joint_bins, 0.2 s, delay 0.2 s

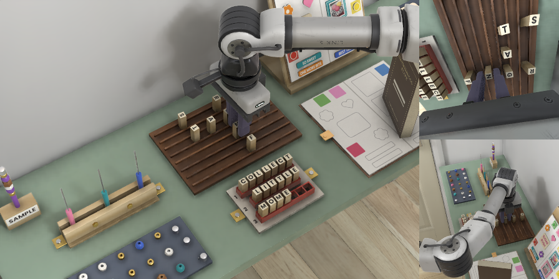R joints 42 98 -93 87 -82 88 -38, 810 19 792, 0 0 -100, 99 -13 0, 19. Torso joints 498. Camera 247 573 1769, 46 -40 -79, -67 -74 -2

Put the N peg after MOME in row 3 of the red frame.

128 128 128 128 128 128 128 15 128
